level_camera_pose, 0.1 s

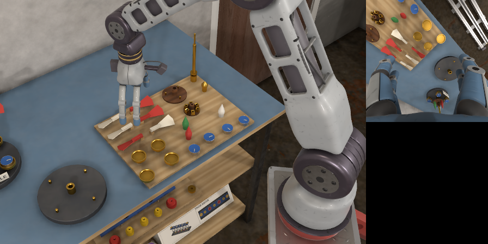R -127 840 872, 0 100 0, -12 0 -99, 126, tips 18 -74 147, 18 74 147, -18 74 147, -18 -74 147. Camera 1906, 0 73 69, 100 0 0
R468710468500600500488500401126t500500500i500500500m500500500r500500500

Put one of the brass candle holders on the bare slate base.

R468711468500600500489500401126
